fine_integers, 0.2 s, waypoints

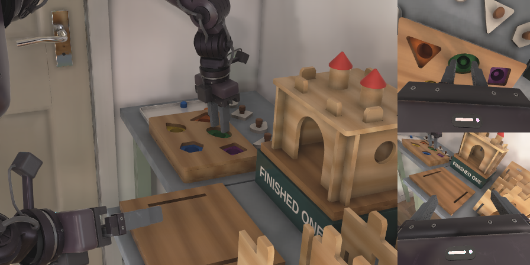R 391 -86 188, 44 85 -30, 85 -29 43, 110. L 413 519 60, 9 10 -99, 75 -66 0, 30. Base. Camera 631 -692 629, -20 88 -43, 97 22 1
39069,-8614,18790,-16198,-15940,-15904,11000,41289,51935,5990,-28102,-12705,-1865,3000,0,0,0

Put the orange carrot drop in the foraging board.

39086,-8612,18783,-16197,-15935,-15915,11000,41339,51923,6229,-27419,-12408,-3758,3000,-2,0,1
